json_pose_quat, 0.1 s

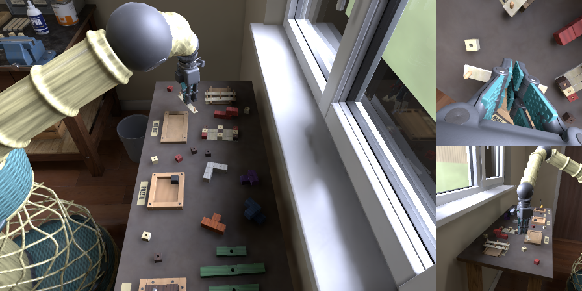R 785 32 80, 1 1 -100, 4 -100 -1, 5. Base. Camera 400 -803 779, 36 58 -73, 86 -52 1
{"arm": {"position": [0.785, 0.032, 0.080], "rotation": [0.004, -1.000, -0.018, -0.003], "gripper": 0.005}, "base": [0.000, 0.000, 0.000]}

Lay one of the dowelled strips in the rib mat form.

{"arm": {"position": [0.755, 0.018, 0.080], "rotation": [0.003, -0.998, 0.063, 0.000], "gripper": 0.000}}
